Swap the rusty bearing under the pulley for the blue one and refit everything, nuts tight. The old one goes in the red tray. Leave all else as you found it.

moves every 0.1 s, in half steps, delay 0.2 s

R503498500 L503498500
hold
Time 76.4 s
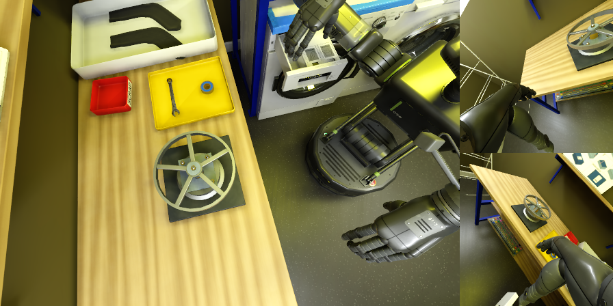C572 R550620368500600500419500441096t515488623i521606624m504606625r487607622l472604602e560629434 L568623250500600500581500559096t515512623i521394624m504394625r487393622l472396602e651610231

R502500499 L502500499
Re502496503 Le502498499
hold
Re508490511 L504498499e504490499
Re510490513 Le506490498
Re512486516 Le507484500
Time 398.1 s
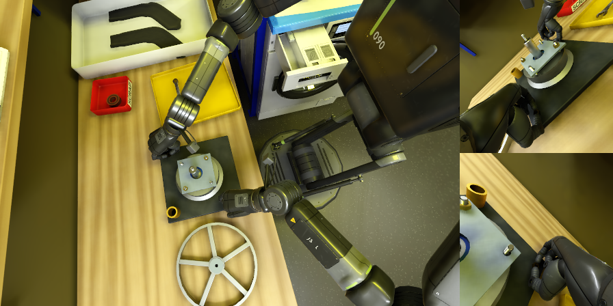C572 R437674306493600496411493455002t518534606i518557608m507544566r490541558l478541553e501606384 L494674267492600500600508504002t518466606i518442608m507456565r490459558l479460552e573609209

R506418498500484500500 L500428503
R511428494500482500500 L496432505500502500500
R520450487500478500500 L484444512m500499499r500498499l500499499e472478499
R532470479500476500500 L470456520
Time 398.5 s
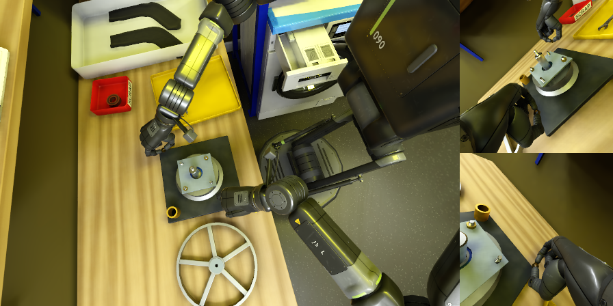C572 R437659305493600496416492446002t518534606i518557608m507545563r490542556l478542551e498599389 L494661267492600500600508504002t518466606i518442608m507456563r490459557l478459551e572604207

R542486469500474500500 L457474529
R545492467500472500500 L452488533499502498500
R542496469499474498500 L455496531
R535498477500480500500 L462498526
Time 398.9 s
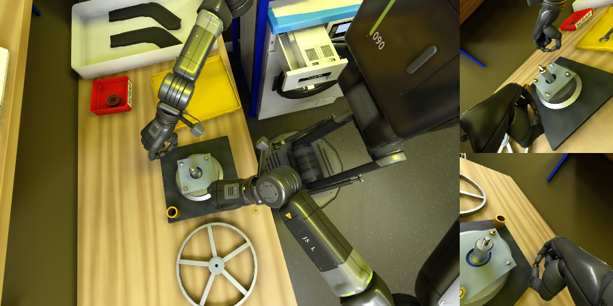C572 R442654302494600495425492434002t518534606i518557608m507545563r490542556l478542551e497596391 L489654270492600500600508503003t518466606i518442608m507455562r490457556l478458550e566602208

R529500481500486500500 L471500521
R525502484500488500500 L474502519
R520506487499488498500 L479504515
R516508491500490500500 L482508513501502502500
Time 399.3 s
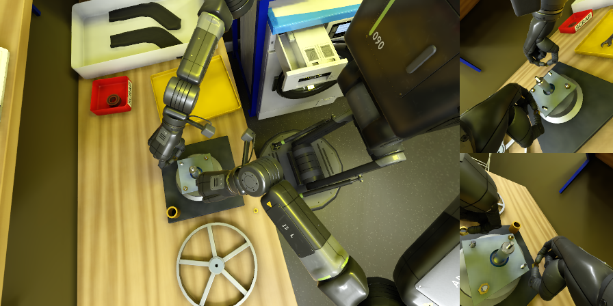C572 R450654296495600494436492423002t518534606i518557608m507545563r490542556l478542551e496596390 L480654276493600500600507503003t518466606i518442608m507455562r490457556l478458550e558604213

R509506496e499496496 L490506507
R506502498500498500500 L498504504
R503498500
R503500500 L501500502
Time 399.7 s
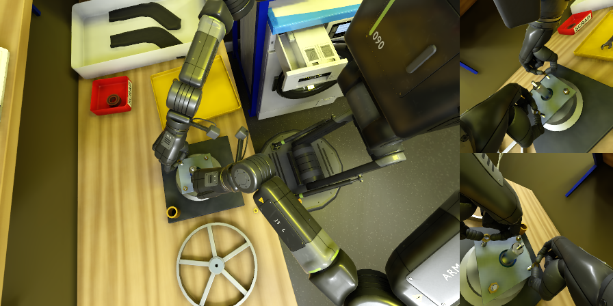C572 R452656294495600494441492420002t518534606i518557608m507545563r490542556l478542551e497596389 L477655278492600500600508502003t518466606i518442608m507455562r490457556l478458550e555605216

hold
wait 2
R501504502 L501504502
R501510502 L501510502
R501512502 L504514502
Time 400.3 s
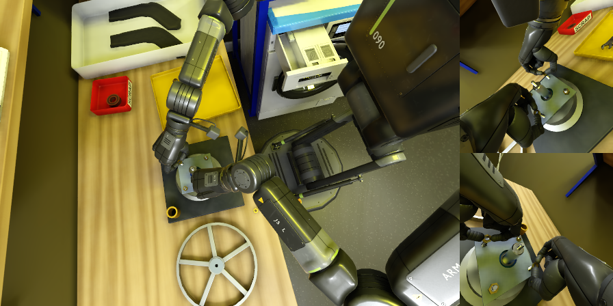C572 R452656294496600494441492420002t518534606i518557608m507545563r490542556l478542551e496596389 L476656278492600500600508502003t518466606i518442608m507455562r490457556l478458550e555605216

R500510500 L504510502
hold
L501500502
hold
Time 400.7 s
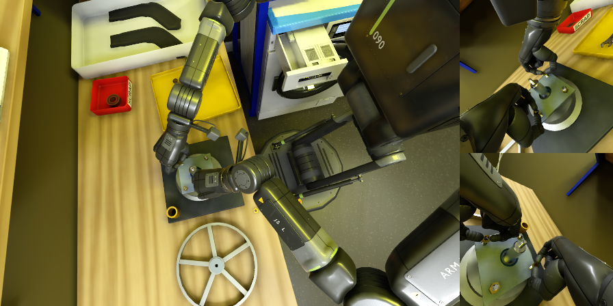C572 R452658294496600494441492420002t518534606i518557608m507545563r490542556l478542551e497597388 L477658278492600500600508502003t518466606i518442608m507455562r490457556l478458550e556606217

hold
R501504502 L501504502
R501510502 L501510502
hold
R503502500
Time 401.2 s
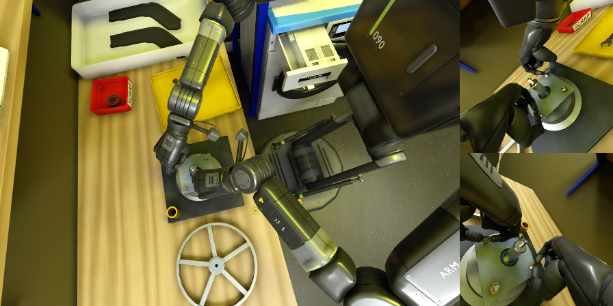C572 R452659293496600494441492420002t518534606i518557608m507545563r490542556l478542551e497597388 L477659278492600500600508502003t518466606i518442608m507455562r490457556l478458550e556606217

hold
hold
R501498502
Rt499503499i501495497r500501500
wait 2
Rt500502499i501497498 Lt500498499i500503499
Rt500501500i500499500 Lt500499500i500501500
Rt500499500i500501500 Lt500501500i500499500
Rt500498500i499502500 Lt500502500i500498500
Rt500497500i499502500 Lt500503500i500498500
Rt500497500i499503500 Lt500503500i500497500
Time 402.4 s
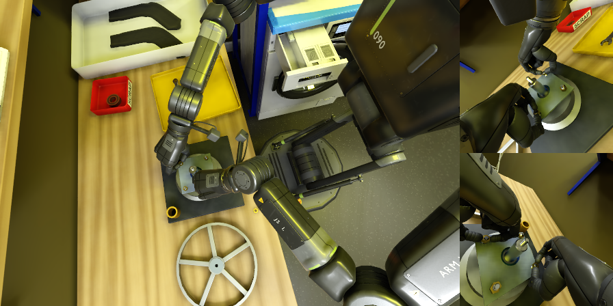C572 R452660294496600494441492420004t517533606i518558608m507545563r490543556l478542551e497598388 L477660278492600500600508502004t517467606i518441608m507455562r490457556l478458550e556607217

Ri499504500m500500502r500499501l500499501
Rt501500500m500499506r500500503l500500503 Lt500500501i499498500m500501505r500501502l500501501
Rt500501500m500499507r500499505l500499504 Lm500501506r500502506l501502505
Ri500500499m500499507r500499503l501497504 Lt500499500i500499500m500500506r500501504l501503505
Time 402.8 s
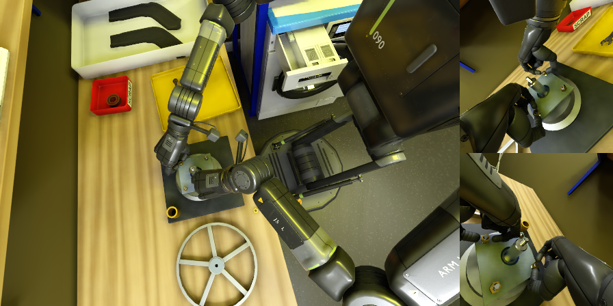C572 R452660294496600494441492420008t517530606i518562608m507545564r490543556l478542551e497598388 L476660278492600500600508502008t517470606i518438608m507455562r490457556l478458550e556607217

Rr500497504l501497504 Lm500500506r500503504l501501505
Rm500500503r500498504l501499504 Lm500501505r500502504l500500503
Lm499501504l500500503
Rr500500502 Lr500500502
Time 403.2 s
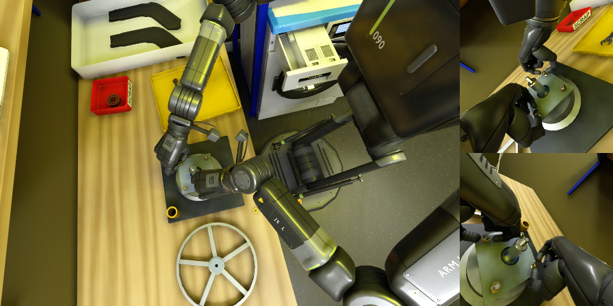C572 R452660294496600494441492420007t517531606i518563608m507543573r490540562l478539557e497598388 L477660278492600500600508502008t517469606i518437608m507456571r490460562l479461556e556607217

Rr500500502l500500501 Lm500500501r500500502
L503498500l500500501
Rr500501501 Lr500499501
L503498500
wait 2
R503500500500494500500 L503498500500496500500l501500500
R503500500498490501500 L502498499500492500500
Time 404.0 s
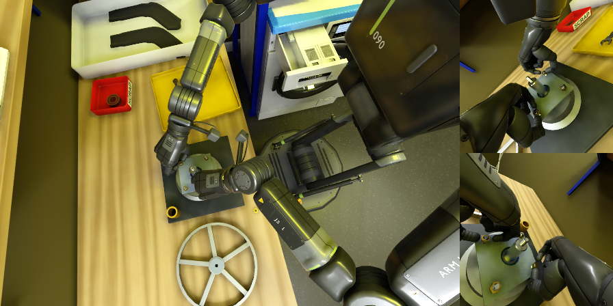C572 R452660294496600494441492420007t517531606i518563608m507543574r490540566l478539560e497598388 L477660278492600500600508502007t517469606i518437608m506457574r490460566l478461559e556607217

R503500500498484501500 L503498500500490500500
R501498502500478500500 L500496503500490500500
R501496502500476500500 L489496516
R500496500500476500500 L478498521498496501500
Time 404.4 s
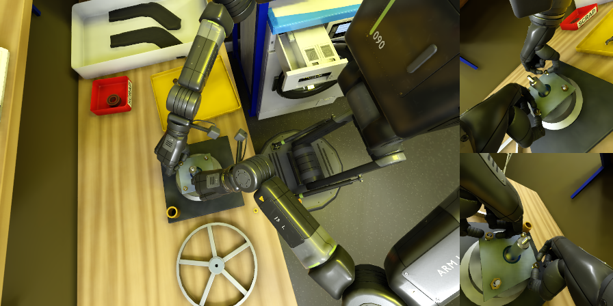C572 R452660293496600493446492416007t517531606i518563608m507543574r490540566l478539560e497597388 L477660277492600500599508506007t517469606i518437608m506457574r490460566l479461559e556608218

R503498500500480500500 L481498491
R497498500500484500500 L495496454
R484498495 L523496451500500500500
R475498486 L543500471t494497499
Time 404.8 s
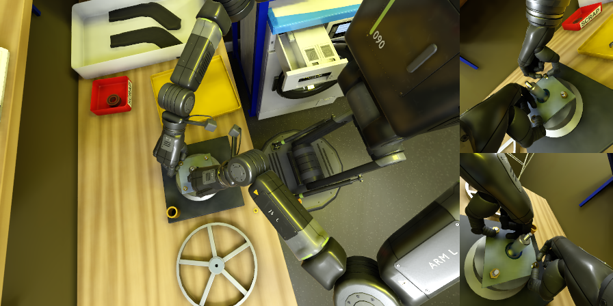C572 R452660294497600493461492408007t517531606i518563608m507543574r490540566l478539560e496596387 L474660279492600500599508509009t521471607i518437608m506457574r490460566l479461559e553609221

R504498475 L534500522t495497498e504506502
R541498475 L514500556t499500500e476512528
R556496501 L481496551
R545496524t506501499e501496542 L464498522
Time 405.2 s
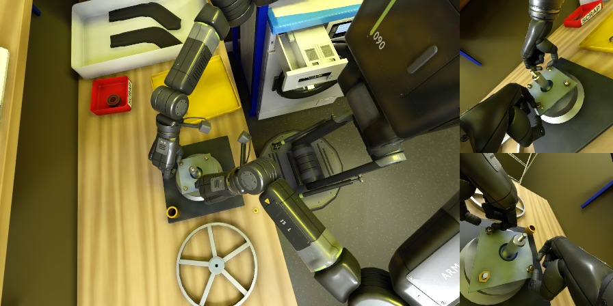C572 R449660292497600493463493407008t516530607i518563608m507543574r490540566l478539560e496596384 L480660275492600500599508509007t517469606i518437608m506457574r490460566l479461559e558608217

R503496538t507502498e499492533 L468496467
R456498535t502500499 L487496442
R446500505t499500500i500499500 L519500449
R459502478 L536498478
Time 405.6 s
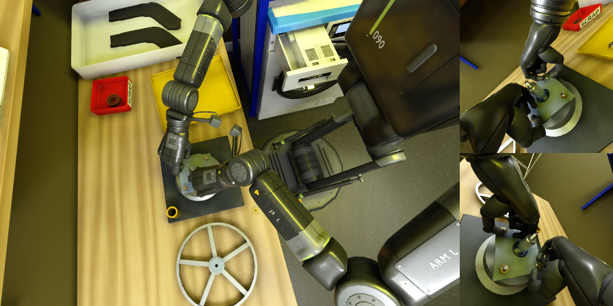C572 R455660295497600492464491407009t519531606i518565608m507543574r490540566l478539560e496595390 L475660279492600500599508509009t520471607i518437608m506457574r490460566l479461559e553609221

R513502453 L536502535
R548498464 L514498559
R557496500t502501500 L482496550
R546496525497498500500t506501500 L464498522e466496525
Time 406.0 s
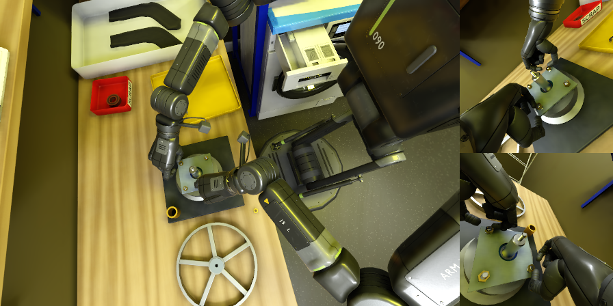C572 R450661291497600493463493408008t514530606i518563608m507543574r490540566l478539560e496595384 L479660277492600499599508510009t517470607i517435609m506457574r490460566l479461559e558608217

R497496540t506502499 L468496467i500501499
R455498536t501501500 L487496442
R445500503 L519500449t500499499
R449500481t499500500e494492455 L536498478
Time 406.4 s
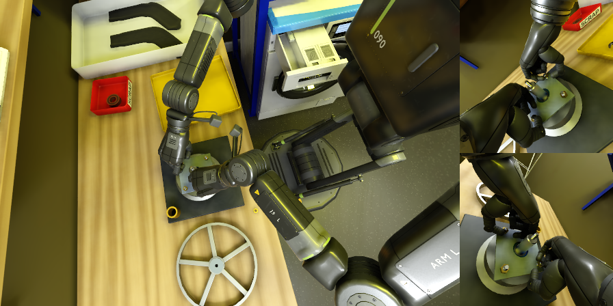C572 R456660295498600492464491407008t518531607i518563608m507543574r490540566l478539560e496595390 L475660279492600500599508509010t519471608i518437608m506457574r490460566l479461559e554609221

R506502458 L533502538
R545498467 L512498560
R556494501 L482496550
R547494527t506501499 L466498518e468496524
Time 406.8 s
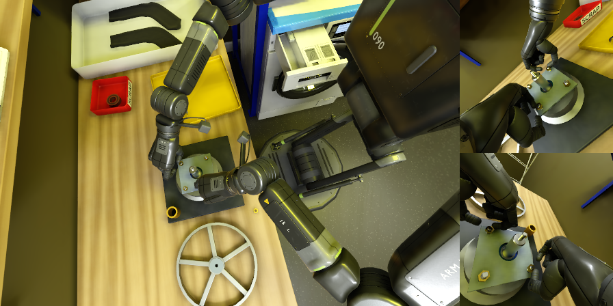C572 R450661291497600493463492407009t514530607i518563608m507543574r490540566l478539560e496595383 L479660277492600499599508509009t518469606i517435608m506457574r490460566l479461559e558608217

R501494539t507502499 L468496467i500501500e490482493
R456498535t502501500 L486496444e511478472
R445502503t499500500 L518500450
R449502481t499500500 L538502464
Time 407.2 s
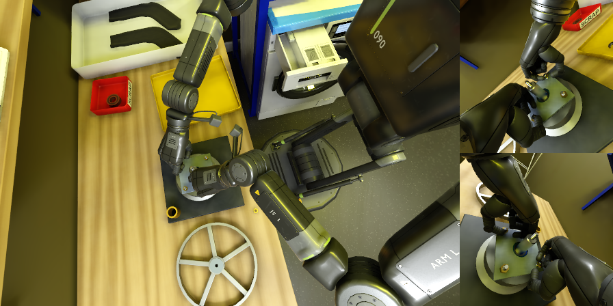C572 R456660295498600492464491407008t518531606i518565608m507543574r490540566l478539560e496594390 L475660279492600501599508509008t521470606i518437608m506457574r490460566l479461559e554609221

R483502467 L535502497t495498499
R495496484 Lt499499500
hold
Lt501500500
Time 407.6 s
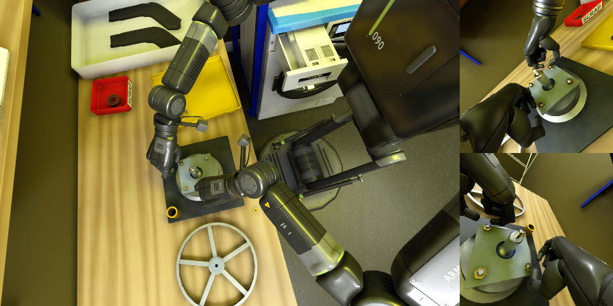C572 R447661292498600493464492407008t518531607i518563608m507543574r490540566l478539560e496595383 L480660274492600500599508509007t517469606i518437608m506457574r490460566l479461559e559608215

hold
hold
hold
L500498500
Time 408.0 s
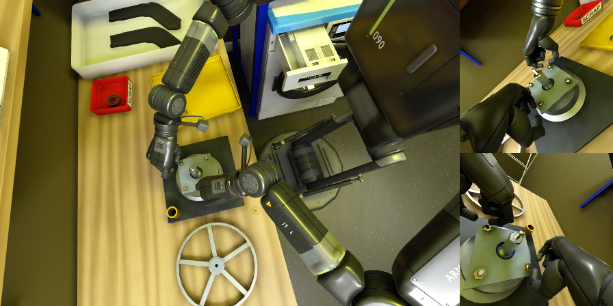C572 R448660292497600492463492407008t518531607i518563608m507543574r490540566l478539560e495595383 L480660274492600500599508509007t518469606i518437608m506457574r490460566l479461559e559608215

hold
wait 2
R530498487 L502498533
R555498480 L497498560
R560498500 L478498551
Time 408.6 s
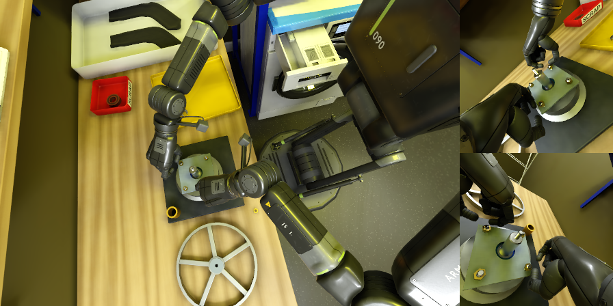C572 R448660292497600492463492407008t518531607i518563608m507543574r490540566l478539560e496595383 L480660274492600500599508509007t518469606i518437608m506457574r490460566l479461559e559608215

R547500527t508501500e501494542 L462500526
R511500539t512502499 L467496469
R457496537t503501500 L490494446e513476470
R445500503 L521500447
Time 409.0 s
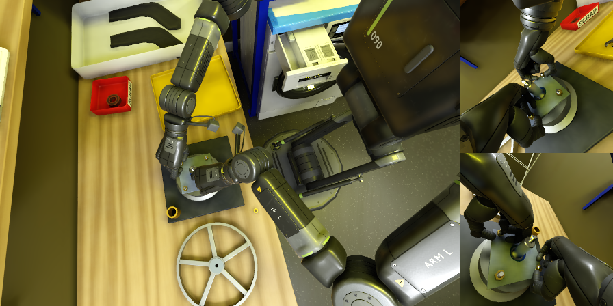C572 R456661293498600492464492407009t515530607i518563608m507543574r490540566l478539560e496594388 L475661281492600499599508510007t518469606i518437608m506457574r490460566l479461559e554610221

R450502480t499500500 L537502470
R510504453 L533502528t496499499
R547500463 L513498558
R557496500 L482496550
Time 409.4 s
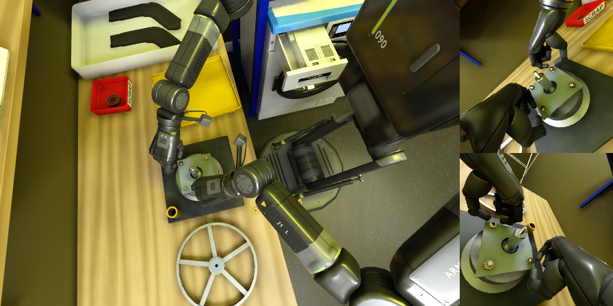C572 R449660294497600492464492407008t518531607i518564608m507543574r490540566l478539560e495594385 L478660274492600500599508509008t518469606i518437608m506457574r490460566l479461559e558608216

R547496527 L465498521
R504498539t508502499e499494533 L468496467
R456498535t502501500 L488496444t501500500
R444500502t499500500 L519500449e528482464
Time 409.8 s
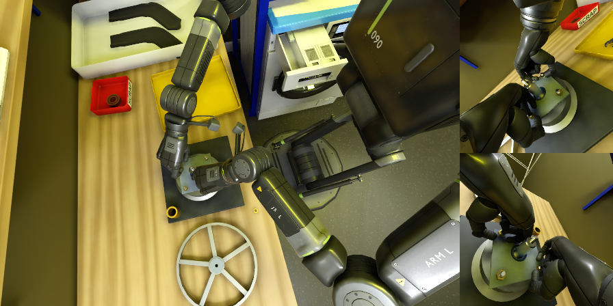C572 R455661292498600492464492407009t515530607i518563608m507543574r490540566l478539560e495594388 L477661281492600499599508509007t517469606i518437608m506457574r490460566l479461559e554610221

R449500481 L536502471
R508502454t499500500 L530500530t496499500
R547498465 L513500558t499500500
R557496500 L484496549
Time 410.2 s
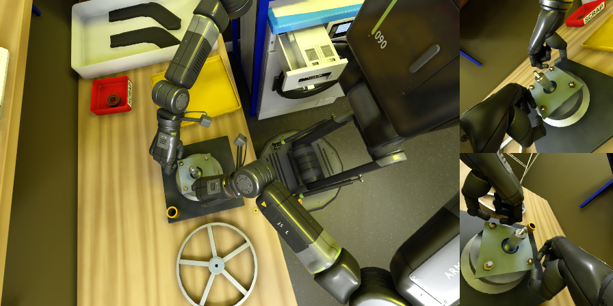C572 R449660294497600492464492407008t517531606i518564608m507543574r490540566l478539560e495593385 L478660274492600500599508509008t519470606i518437608m506457574r490460566l479461559e558608216

R549496529t508501500 L466498518
R511498539 L468494467
R457496537 L488496444e513478473
R445500503 L519500449e528482464
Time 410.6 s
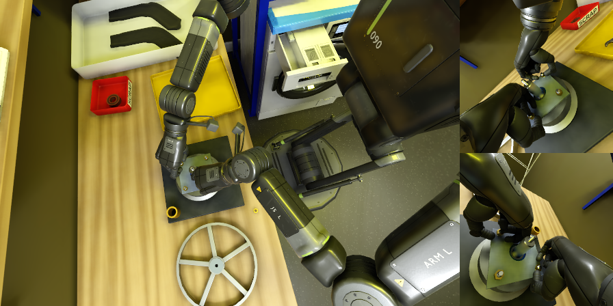C572 R456661293497600492464492407008t515530607i518563608m507543574r490540566l478539560e495593388 L475661281492600499599508510007t517470606i518438608m506457574r490460566l479461559e554610221

R447500479t499500500 L536502471
R499502458e496494461 L533504531t497498499
R545500464 L513500558t499499500
R557496500 L495496536
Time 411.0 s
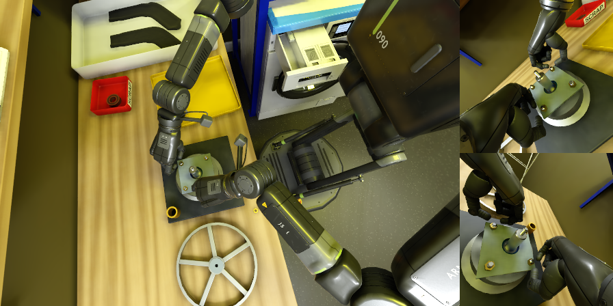C572 R450660295497600493464492407008t518531607i518564608m507543574r490540566l478539560e495593385 L477660273492600500599508509008t519470607i518437608m506457574r490460566l479461559e558608216

R547496527t507501499 L489498498
R505496536t508502499 L488494474
R461496534t502500500
R463498507 L496500495
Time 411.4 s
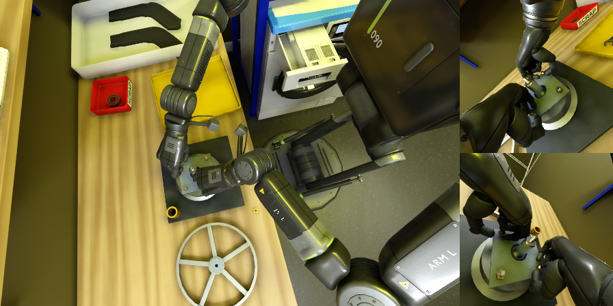C572 R456661293497600492464492407008t516530607i518563608m507543574r490540566l478539560e495592388 L477660280492600499599508509007t517469606i518437608m506457574r490460566l479461559e556610219

R478500491t499500500
R507502480
hold
Lt501500500
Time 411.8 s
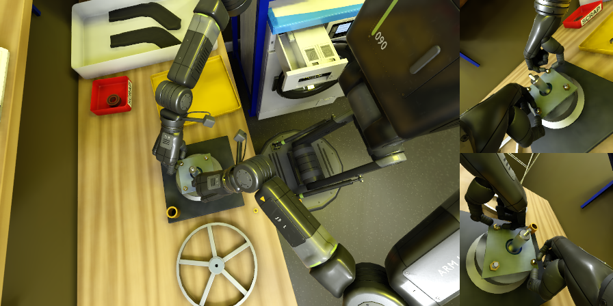C572 R452661294497600493464492407008t518531607i518564608m507543574r490540566l478539560e495592387 L477661277492600500599508509007t517469606i518437608m506457574r490460566l479461559e556609219

hold
hold
hold
R483498497 L487498517
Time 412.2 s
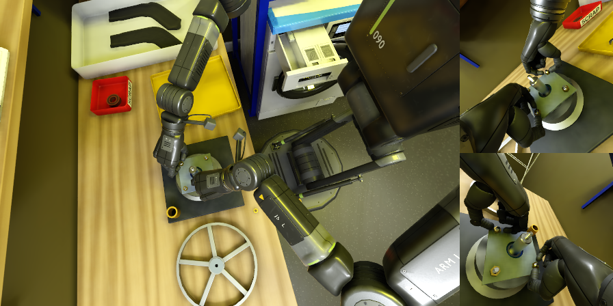C572 R452661293497600492463492407008t518531606i518563608m507543574r490540566l478539560e495592387 L477660277492600500599508509008t518469607i518437608m506457574r490460566l479461559e556609219

R473498490 L478498524
R502498479e497494475 L481496494
R541498475 L495498454
R556498496 L525498449t498499499
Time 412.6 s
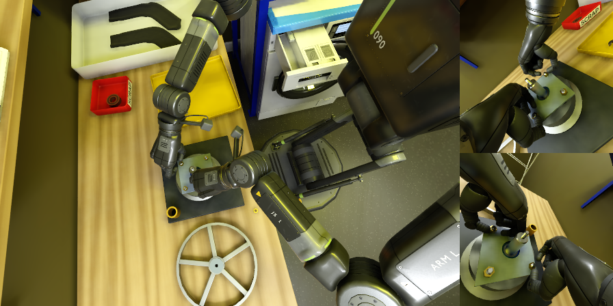C572 R449661293497600492463492407009t518530607i518563608m507543574r490540566l478539560e495593384 L475661280492600500599508509008t518470607i518437608m506457574r490460566l479461559e554610221

R545498521 L545498469e530492470
R494498539t503502499 L537498513t492496498
R456498538 L513500555t498499500
R449500505 L477500549
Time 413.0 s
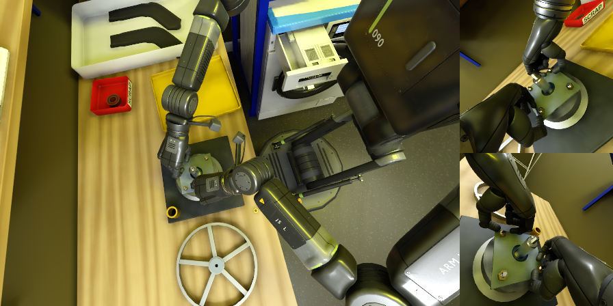C572 R456661293497600492464492407008t517530607i518563608m507543574r490540566l478539560e494591388 L478660274492600499599508509008t519470607i518437608m506457574r490460566l479461559e558608217

R465500479 L459500528t501501500
R515500456t499499500 L467498475
R550496460e495488484 L492496442
R556496496t501500500 L525496447
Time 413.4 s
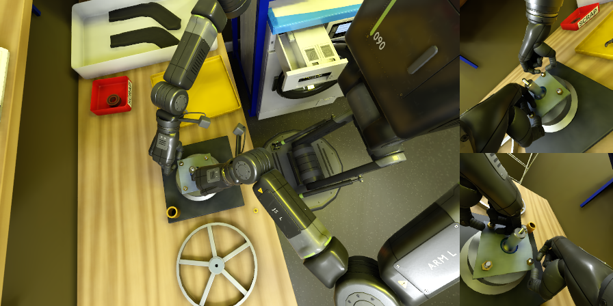C572 R448661294497600492463492407007t518531606i518563608m507543574r490540566l478539560e495592385 L475661281492600499599508509007t517469606i518437608m506457574r490460566l479461559e554610222

R547498523t507501500 L543498471t494496499
R497498540t506501499 L536498518t494495498e504506502
R455498536t501500500 L514500556t499498500e476512528
R446498505 L477498549t501500500
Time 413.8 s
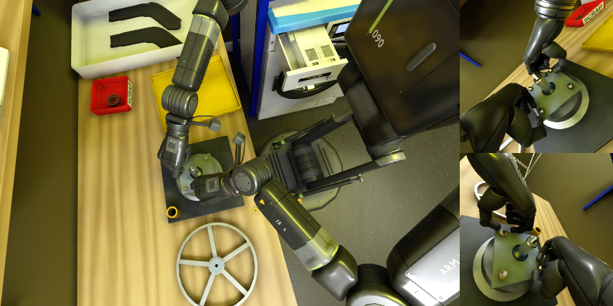C572 R456661292497600492464492407008t516530607i518563608m507543574r490540566l478539560e494590388 L476660275492600499599508509010t519471607i518437608m506457574r490460566l479461559e559609217

R460500480t499500500 L458500534
R513498458 L463498480
R551498462 L490494443
R558496497 L526496448
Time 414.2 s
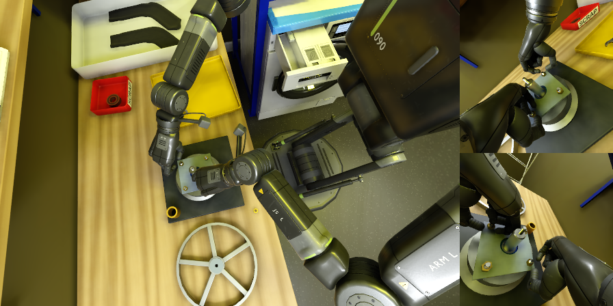C572 R448661294497600492463492407008t518530607i518563608m507543574r490540566l478539560e494591385 L475661281492600500599508509007t518469606i518436608m506457574r490460566l479461559e554610222

R548498524e498488541 L549502469
R501498539t507501500 L545502507t489502500
R457496532t502500500 L518500541t492501500
R445500503 L477500547t498500500e462508536
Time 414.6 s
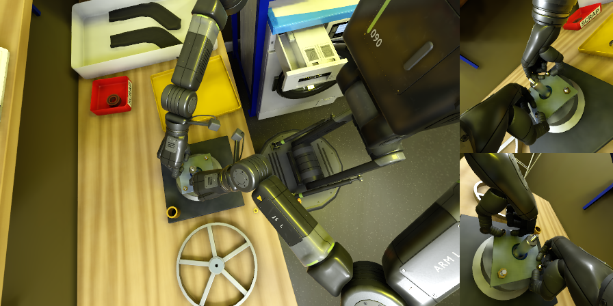C572 R456661294497600492463492407008t517530606i518563608m507543574r490540566l478539560e494590388 L477660276492600499599508509007t524468606i518437608m506457574r490460566l479461559e558609217

R450498482t499500500 L457502529
R504498465 L461502481t501500500i501505498
R547498465 L487498445i500501499
R558496494 L527496445
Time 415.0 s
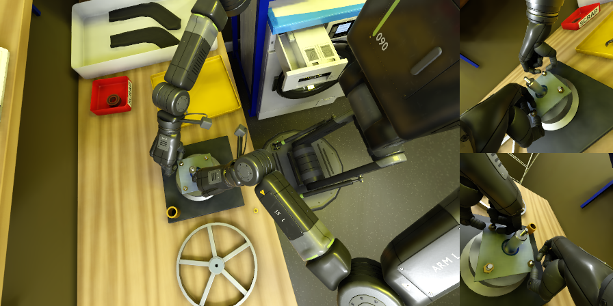C572 R449661294497600493464492407008t518531606i518563608m507543574r490540566l478539560e494590384 L476661281492600500599508509008t516469606i518436608m506457574r490460566l479461559e554610221

R548498522 L549498469
R500498537t506500499e499492536 L544500505t492498499
R456498535t501500500 L515500551t496499499e477514527
R446498505 L477500549t499500500i500500501
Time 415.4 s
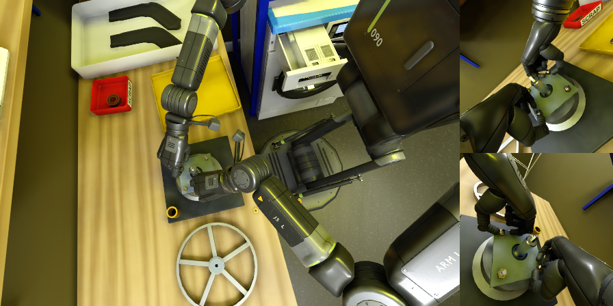C572 R455661293497600492463492407008t516531607i518563608m507543574r490540566l478539560e494589387 L476660277492600500599508509009t524471607i518437607m506457574r490460566l479461559e558609217

R450498482t499500500 L456502535
R503500463 L460502487i501505499
R548500464 L487496445i500501499
R558494494 L528496447
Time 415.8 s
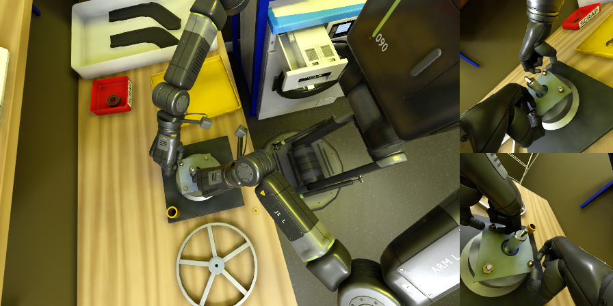C572 R449661294497600493464492407008t518531607i518563608m507543574r490540566l478539560e494589385 L476661281492600500599508509008t517469606i518436608m506457574r490460566l479461559e554610221

R548496522 L551500468
R500498537t506500500 L546502505t490501500
R461498534t501500500e501498514 L517500543t493501500e481512524
R464500509e499496488 L477500549t499501500e462506536
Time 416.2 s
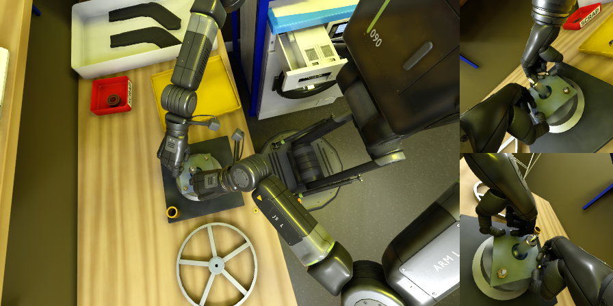C572 R455661293498600492463492407008t516531606i518563608m507543574r490540566l478539560e493588387 L475660278492600500599508508006t527468606i518437607m506457574r490460566l479461559e558609217

R478498494 L453500535i500502500
R499498488 L460500500t501500500
L488498450i500501500
L528496447
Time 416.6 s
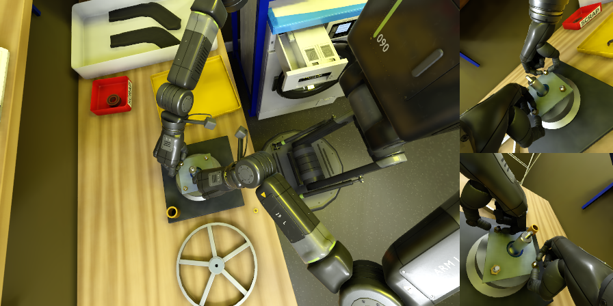C572 R452661294497600493464492407008t518530606i518563608m507543574r490540566l478539560e493588386 L476661280492600500599508510008t517469606i518436608m506457574r490460566l479461559e554610221

L549500466t494498500
R505498494 L544504505
L516500545e481514524
L478498548t499501500e462508536
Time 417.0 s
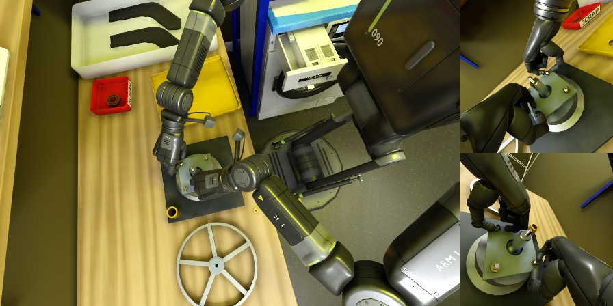C572 R452661295497600492463492407008t518530606i518563608m507543574r490540566l478539560e493588386 L477660276492600499599508509007t522468607i518437608m506457574r490460566l479461559e558609217

L457498537t500501500e463498527
L464500482
L488496444t501500500
L525498447
